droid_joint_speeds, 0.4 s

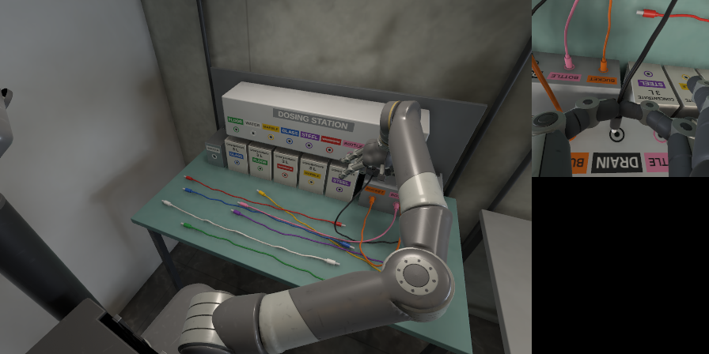R joints 64 69 103 83 -102 99 -108, 709 -157 1058, 35 12 -93, -20 98 6, 0, tips 0 -13 160, 30 93 177, 0 7 162, -30 101 174. Torso joints 675. Base. Camera -73 -213 1648, 65 40 -65, 50 -86 -2

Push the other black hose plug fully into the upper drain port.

[-0.16, -0.11, -0.13, -0.25, 0.05, 0.17, -0.16, 1.00, 0.000, 0.000, 0.000, 0.000, 0.000, 0.000, 0.000, 0.000, 0.000, 0.000, 0.015, -0.009, 0.000, 0.000, 0.000, 0.000]
